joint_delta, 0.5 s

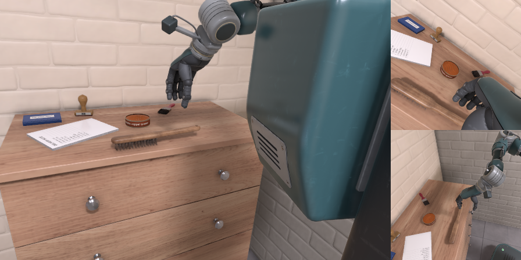R joints 107 8 -93 115 66 -76 95, 413 187 146, -2 10 -99, 94 34 2, 60, tips 15 9 124, 21 85 126, 4 84 125, -12 85 121, -27 87 109. Torso joints 726. Camera -243 255 310, 92 -17 -35, -16 -99 6

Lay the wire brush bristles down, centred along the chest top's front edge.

done
